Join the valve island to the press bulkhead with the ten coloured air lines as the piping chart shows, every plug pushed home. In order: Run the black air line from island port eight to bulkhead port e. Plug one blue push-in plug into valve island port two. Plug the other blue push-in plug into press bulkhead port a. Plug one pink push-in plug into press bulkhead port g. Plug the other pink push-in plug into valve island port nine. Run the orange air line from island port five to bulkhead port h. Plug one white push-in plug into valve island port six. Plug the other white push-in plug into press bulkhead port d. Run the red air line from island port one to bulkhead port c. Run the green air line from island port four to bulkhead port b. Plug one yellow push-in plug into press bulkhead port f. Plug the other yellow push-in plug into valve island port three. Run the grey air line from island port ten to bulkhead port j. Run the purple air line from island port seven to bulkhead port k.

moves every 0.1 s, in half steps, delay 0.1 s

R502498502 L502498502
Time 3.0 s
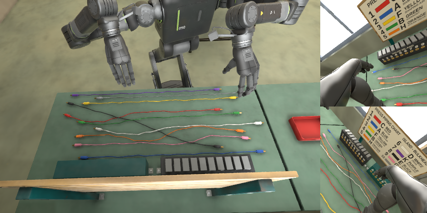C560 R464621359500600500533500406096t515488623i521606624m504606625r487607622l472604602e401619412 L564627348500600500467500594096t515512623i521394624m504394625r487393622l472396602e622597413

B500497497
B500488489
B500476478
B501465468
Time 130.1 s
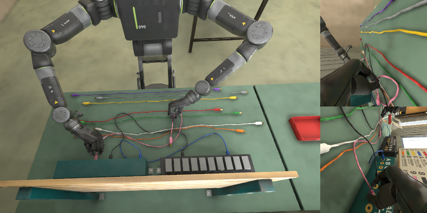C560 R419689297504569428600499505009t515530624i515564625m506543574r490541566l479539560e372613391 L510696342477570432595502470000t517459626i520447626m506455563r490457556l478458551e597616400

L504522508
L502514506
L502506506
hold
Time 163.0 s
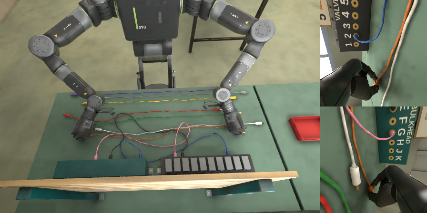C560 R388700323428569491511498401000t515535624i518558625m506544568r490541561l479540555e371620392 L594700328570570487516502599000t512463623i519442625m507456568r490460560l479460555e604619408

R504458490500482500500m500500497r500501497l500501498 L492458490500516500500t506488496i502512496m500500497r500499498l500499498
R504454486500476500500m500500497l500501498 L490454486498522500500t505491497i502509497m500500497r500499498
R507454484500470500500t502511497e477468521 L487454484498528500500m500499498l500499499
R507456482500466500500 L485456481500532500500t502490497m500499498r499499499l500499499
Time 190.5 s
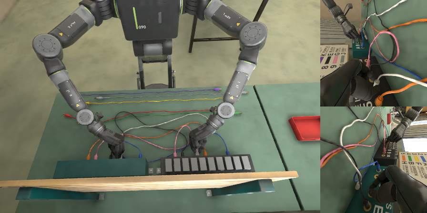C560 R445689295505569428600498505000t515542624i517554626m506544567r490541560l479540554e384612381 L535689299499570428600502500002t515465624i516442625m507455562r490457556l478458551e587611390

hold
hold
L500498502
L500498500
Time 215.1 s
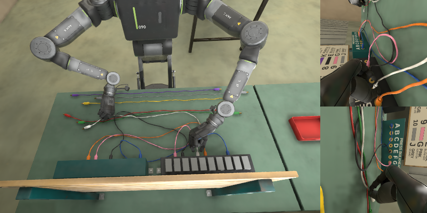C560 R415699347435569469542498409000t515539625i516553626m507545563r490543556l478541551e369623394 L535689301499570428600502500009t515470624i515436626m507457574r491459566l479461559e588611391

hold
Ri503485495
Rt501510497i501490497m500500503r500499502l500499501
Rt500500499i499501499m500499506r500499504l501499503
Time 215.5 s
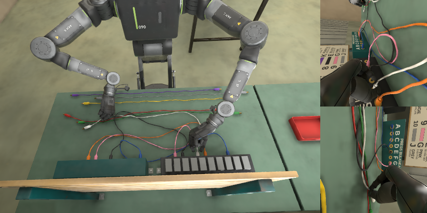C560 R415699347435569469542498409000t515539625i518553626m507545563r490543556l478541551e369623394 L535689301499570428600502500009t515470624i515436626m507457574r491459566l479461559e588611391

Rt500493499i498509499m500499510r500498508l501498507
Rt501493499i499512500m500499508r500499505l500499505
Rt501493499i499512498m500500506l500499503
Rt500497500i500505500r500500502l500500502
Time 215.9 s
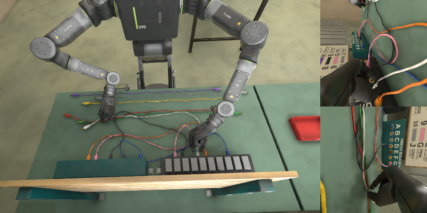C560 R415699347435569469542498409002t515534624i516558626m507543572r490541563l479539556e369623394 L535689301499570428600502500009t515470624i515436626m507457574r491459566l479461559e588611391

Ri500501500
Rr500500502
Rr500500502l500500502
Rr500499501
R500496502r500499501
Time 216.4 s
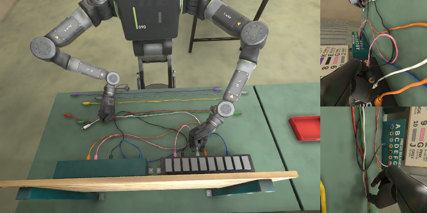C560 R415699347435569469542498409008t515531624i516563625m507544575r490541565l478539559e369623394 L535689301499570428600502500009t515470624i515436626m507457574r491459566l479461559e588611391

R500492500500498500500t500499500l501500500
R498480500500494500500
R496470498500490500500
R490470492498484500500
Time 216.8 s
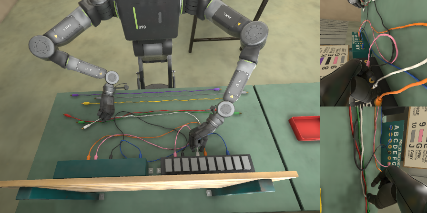C560 R415696347436569467545498411009t515530625i516563625m507544575r490540566l479539560e368622395 L535689301499570428600502500009t515470624i515436626m507457574r491459566l479461559e588611391

R485478483498478500500
R477492475500470500500e460484547
R471502465500464500500e460488553
R467508461500462500500e464488551
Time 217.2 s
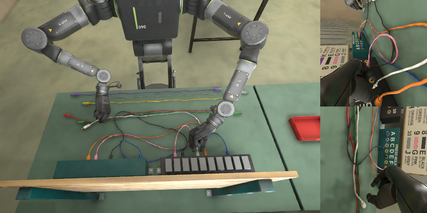C560 R411694341444569454562498422009t515530625i516563625m507544575r490540566l479539560e360617405 L535689301499570428600502500009t515470624i515436626m507457574r491459566l479461559e588611391

R467508463500462500500
R473508471500468500500
R481504479500476498500
R490500490500488498500
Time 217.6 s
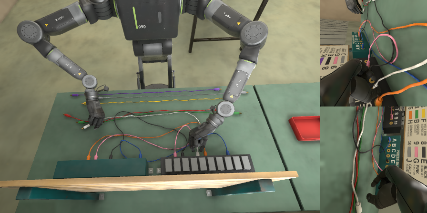C560 R406696334456569443579499438009t515530625i516563625m507544575r490540566l479539560e355615412 L535689301499570428600502500009t515470624i515436626m507457574r491459566l479461559e588611391

hold
hold
hold
R498498502500504500500
R494498504500508500500
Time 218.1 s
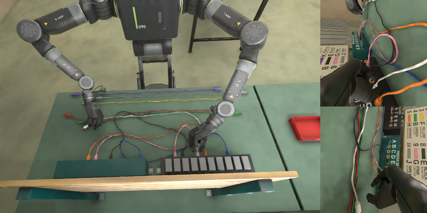C560 R405696333457570443579498439009t515530625i516563625m507544575r490540566l479539560e355615412 L535689301499570428600502500009t515470624i515436626m507457574r491459566l479461559e588611391

R488498508500514500500
R482498509500520500500
R476498511500526500500
R474498513500528500500
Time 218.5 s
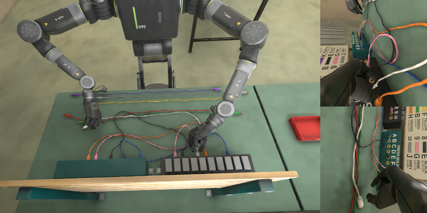C560 R402696334451570448572498430009t515530625i516563625m507544575r490540566l479539560e355615412 L535689301499570428600502500009t515470624i515436626m507457574r491459566l479461559e588611391

R476500513500526500500
R478498509498524502500
R484498507500518502500
R490498506500512500500
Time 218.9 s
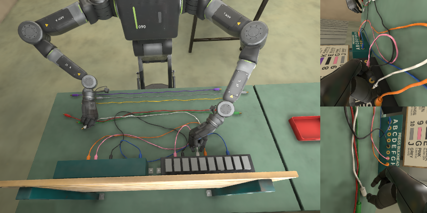C560 R396696337442569457558498419009t515530625i516563625m507544575r490540566l479539560e355616412 L535689301499570428600502500009t515470624i515436626m507457574r491459566l479461559e588611391

hold
hold
hold
R500510504500498502500t500501500e504500492
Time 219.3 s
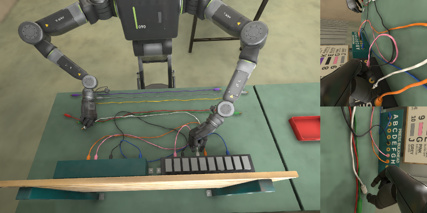C560 R395696337441570459555498417009t515530625i516563625m507544575r490540566l479539560e355617412 L535689301499570428600502500009t515470624i515436626m507457574r491459566l479461559e588611391

R498522504500496502500
R498522502
R500514502
hold
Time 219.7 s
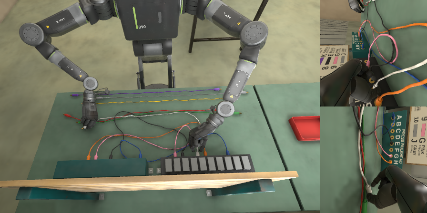C560 R395700337441569458556499417008t515530625i516563625m507544575r490540566l479539560e356618411 L535689301499570428600502500009t515470624i515436626m507457574r491459566l479461559e588611391

hold
hold
R502498502t500505500i500496500
hold
Rt500505500i500495500
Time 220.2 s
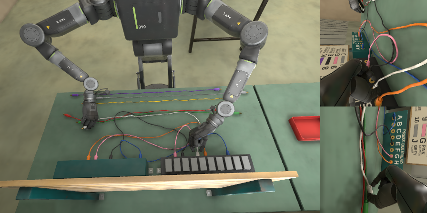C560 R395700338441569458557498418005t515533625i516562625m507544575r490540566l479539560e356618410 L535689301499570428600502500009t515470624i515436626m507457574r491459566l479461559e588611391

Rt499505500i500495500
Rt500501500i500498500
Rt501504498i501496498m500500498r500500499l500500499
R500498500t501504498m500500497r500500497l500500498
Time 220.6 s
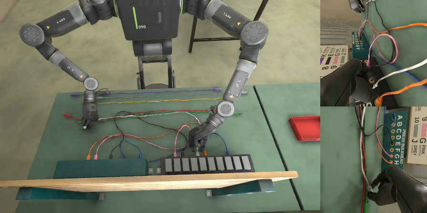C560 R395700338441569458557498418001t515535625i516559626m507544575r490540566l479539560e356618410 L535689301499570428600502500009t515470624i515436626m507457574r491459566l479461559e588611391

R500500500t501507498i501494498l500500497
Rm500500497r500500497
Rm500500497r500501498l500501498
R502500502i501495499r500501498l500501498
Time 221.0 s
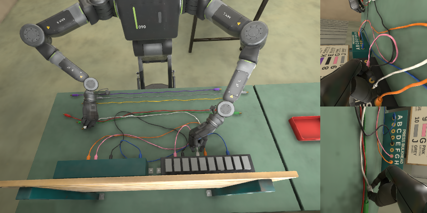C560 R395701337441569458556498418000t515536624i516558625m507544571r490540563l479539557e356618410 L535689301499570428600502500009t515470624i515436626m507457574r491459566l479461559e588611391

hold
hold
Ri501494499m500500499
Rt502507498i501493498m500500498r500501499
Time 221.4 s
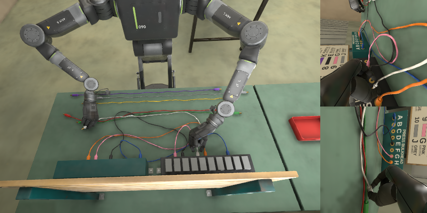C560 R395701337441569458556498417000t514536624i516559626m507544569r490541561l479540555e356618410 L535689301499570428600502500009t515470624i515436626m507457574r491459566l479461559e588611391

R500500500l500500499
R502500494m500500498r500501498
R506500490t503507498
R508500486
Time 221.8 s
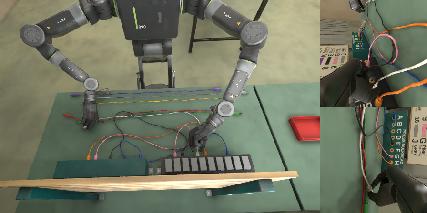C560 R396701336441569458556498417000t514536624i516558626m507544567r490542560l478540554e357618409 L535689301499570428600502500009t515470624i515436626m507457574r491459566l479461559e588611391

R508500486t502506499i500496499
R504500490t501502500i500499500
R502498496t501500500i500501500
Rt500499500i500501500
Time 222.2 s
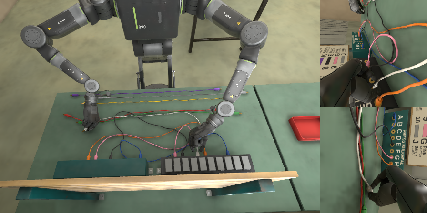C560 R397701334441569458556499417001t513535625i516558626m507544567r490542559l478540554e358619408 L535689301499570428600502500009t515470624i515436626m507457574r491459566l479461559e588611391

Rt501498500i500502500
Rt501498500i500503500
Rt501496500i500505500
hold
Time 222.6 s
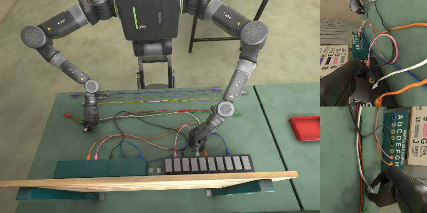C560 R397701334441569458556499417004t514533625i516560626m507544567r490542559l478540554e358619407 L535689301499570428600502500009t515470624i515436626m507457574r491459566l479461559e588611391

Rm500500502r500500502l500500501
Ri499501500m500499503r500500503l500500502
Rt501500500m500498504r499500503l500500503
R500498502m500499504
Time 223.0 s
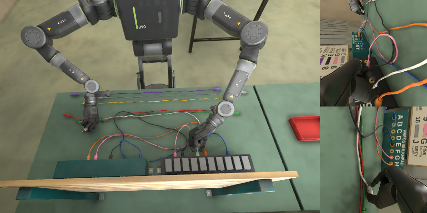C560 R397701334441569458557498418009t514530625i516564626m507543568r490542561l478540555e358619408 L535689301499570428600502500009t515470624i515436626m507457574r491459566l479461559e588611391

R500494502r500500502l500500502
R500478502m499500502r500500502
R502462502m499501502
R502470502r500499501l501500501
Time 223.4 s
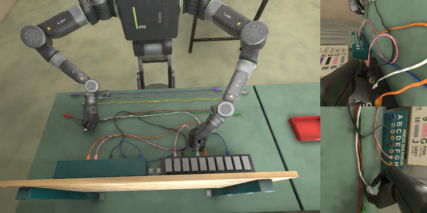C560 R397698334441569458557498418009t515530625i515564626m506542572r490542564l478540558e357617409 L535689301499570428600502500009t515470624i515436626m507457574r491459566l479461559e588611391

Rr500499501
Rm500501501
Rr500499501l500499501
hold
R498502504500494500500r500499501
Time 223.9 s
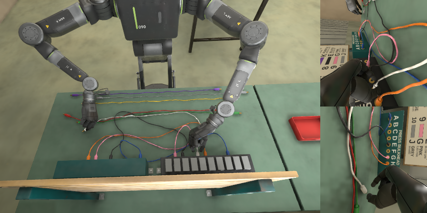C560 R397696334441569458557498418009t515530625i515564626m506544574r490541565l479540559e357617409 L535689301499570428600502500009t515470624i515436626m507457574r491459566l479461559e588611391

R496510506500482498500r500500501
R494516508500478498500e489494518
R498518506e498500504
R500516502
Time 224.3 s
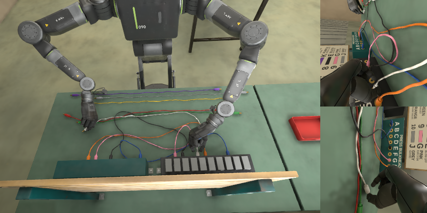C560 R396699335446570452565498424009t515530625i515564626m506544574r490540566l478539559e355616412 L535689301499569428600502500009t515470624i515436626m507457574r491459566l479461559e588611391

R502514502
R502508502
hold
Rt500506500i500494500
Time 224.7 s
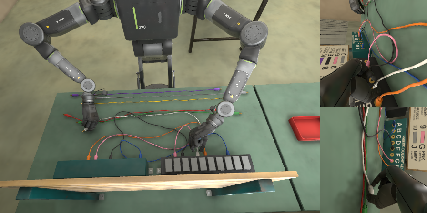C560 R396701335447570452565498424009t514530625i515564626m506544574r490540566l478539559e356617411 L535689301499570428600502500009t515470624i515436626m507457574r491459566l479461559e588611391

R500500502i501494500
Rt501506500i501493500
R502500500t501504500i501496500
Rt501507497i501492497r500500499
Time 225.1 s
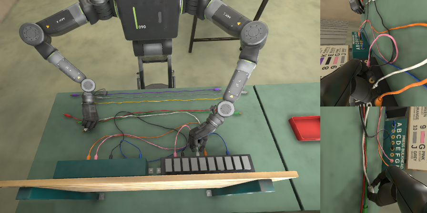C560 R396701335447570452565498424003t514534625i516560626m506544574r490540566l478539559e356618411 L535689301499569428600502500009t515470624i515436626m507457574r491459566l479461559e588611391

Rt502514495i502487495m500500497r500500497l501500497
Rt502519493i503482493
Rm500500497r500500497
Ri503482493m500500497r500500497l501501497
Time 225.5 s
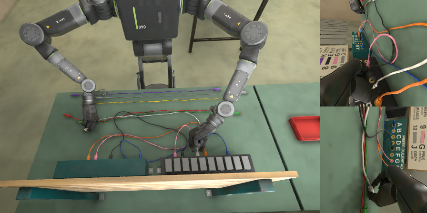C560 R396702334447570452565498424001t514535624i516558626m506544572r490540563l479539557e356618411 L535689301499570428600502500009t515470624i515436626m507457574r491459566l479461559e588611391

Rt503520492i504480491m500500497
R500496502t504523491i505477490m500500497r500500497
R500490500t503524490i504476489m500500497r500500497l500500498
R502478492500496500500m500500497l500500498
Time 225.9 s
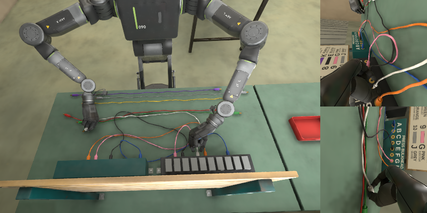C560 R396701334447570452565498424000t514536624i516558625m506544568r490540560l479540554e356618411 L535689301499570428600502500009t515470624i515436626m507457574r491459566l479461559e588611391

R507466484500494500500t503517494i503483493m500500497r500501497l500500498
R511454476500490500500t502510497i500488496m500500497l500501498
R515446466500482500500t504510497m500500497
R521440455500474500500m500501498r500501499
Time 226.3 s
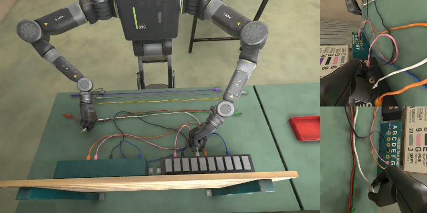C560 R398693329451570448571498430002t514535624i516558626m506544564r490541557l479541551e355613412 L535689301499570428600502500009t515470624i515436626m507457574r491459566l479461559e588611391

R532442447500470500500t503513496l500501499
R546450447498466500500t502515495i503485494r499501499
R558462450498462500500t502518494i503483493r499501499
R570478454500462500500t502520493i503480492r499502499
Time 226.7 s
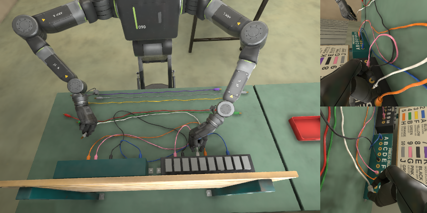C560 R408683318465569437586498449002t515535624i516558625m506545563r490542556l478542551e357608407 L535689301499570428600502500009t515470624i515436626m507457574r491459566l479461559e588611391

R577488458500462500500t502518494i503483494
R583494461500462500500t502516495i503485495
R583496463500464500500t501513496i502488496m500500499
R583498463500464500500t501511497
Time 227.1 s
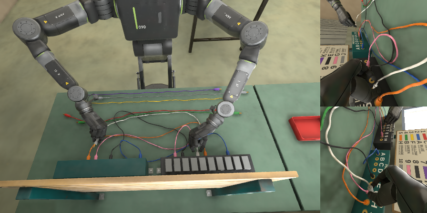C560 R423682309480570431596498471002t515535624i517558626m506545563r489543556l478542550e363606399 L535689301499570428600502500009t515470624i515436626m507457574r491459566l479461559e588611391

R581502465500464500500i501488496
R571506468500468500500t502513496
R561512472500472500500t502512496i502489496
R543514477498478500500t502514496i502488496
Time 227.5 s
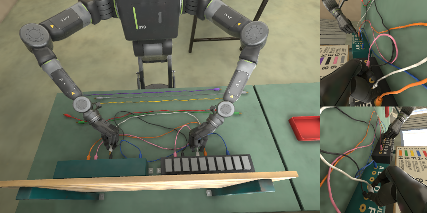C560 R441684301499570428600499497002t515535625i516558626m506545562r489543556l478542550e377606386 L535689301499570428600502500009t515470624i515436626m507457574r491459566l479461559e588611391

R527516485498486498500t502512496i502489496
R512514490500492498500t502513496i502488496
R504512496t502512496i502489496
hold
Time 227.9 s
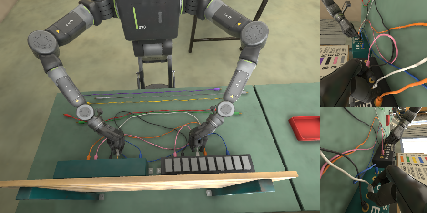C560 R445687298505570428600498505002t515535625i516558626m506545562r489543556l478542550e381610383 L535689301499570428600502500009t515470624i515436626m507457574r491459566l479461559e588611391

R498500502
hold
hold
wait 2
R500504500
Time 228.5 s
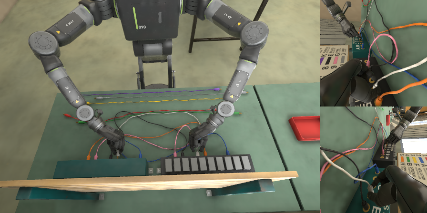C560 R445687298505570428600498505002t515535625i516558626m506545562r489543556l478542550e381610383 L535689301499570428600502500009t515470624i515436626m507457574r491459566l479461559e588611391

R500510498
R502510496
R502504494498500502500
R502500494
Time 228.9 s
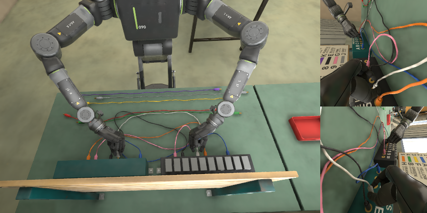C560 R445689297504569428600498504002t515535625i516558626m506545562r489543556l478542550e382612382 L535689301499570428600502500009t515470624i515436626m507457574r491459566l479461559e588611391

R500498494
hold
hold
R500498502
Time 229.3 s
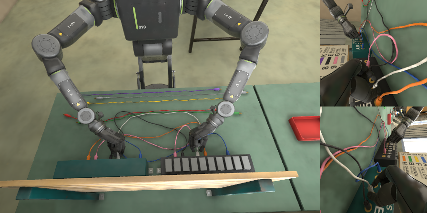C560 R445689296504569428600499504002t515535625i516558626m506545562r489543556l478542550e383612382 L535689301499570428600502500009t515470624i515436626m507457574r491459566l479461559e588611391

hold
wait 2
R500496496
R500496490
R500496490
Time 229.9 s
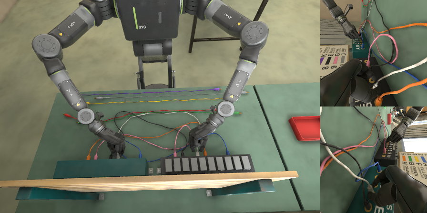C560 R445689295504569428600499505002t516535625i516558626m506545562r489543556l478542550e384612382 L535689301499570428600502500009t515470624i515436626m507457574r491459566l479461559e588611391

R498498490500500500500t500514495i502486495
R496498488t500517494i502484494
R496498488t500519493i503482493
R498498492t500521492i503480491
